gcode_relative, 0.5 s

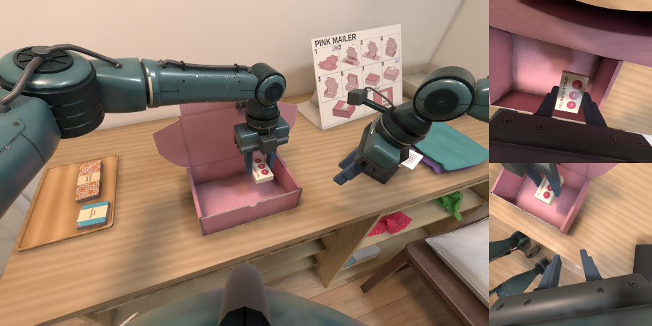R 438 -205 156, 17 33 -93, 87 -49 -1, 36. L 505 -36 103, -1 0 -100, 34 -94 0, 44. Base. Head 0 45. Camera 110 0 504, 71 0 -70, 0 -100 0

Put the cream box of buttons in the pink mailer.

T2 G91 G1 X-1.1 Y0.5 Z-72.1 A0.0 B-0.3 C0.0 S59.0
